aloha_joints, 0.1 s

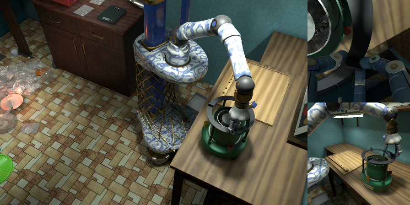R joints -5 47 -36 70 25 57 5, 662 -176 242, 21 -14 -97, 79 -55 25, 14, tips 0 -27 146, 7 6 143, -6 6 143. Torso joints 587. Base. Camera 1014 -939 1340, -51 40 -76, 62 78 0
[-0.093, 0.812, -0.621, 1.222, 0.443, 0.989, 0.095, 0.10, 0.000, -0.027, 0.146, 0.007, 0.006, 0.143, -0.006, 0.006, 0.143, 0.587, 0.000, 0.000, 0.000]

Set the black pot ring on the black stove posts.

[-0.088, 0.825, -0.614, 1.221, 0.448, 0.983, 0.093, 0.00, 0.000, 0.002, 0.130, -0.005, -0.015, 0.129, 0.004, -0.016, 0.130, 0.587, 0.000, 0.000, 0.000]
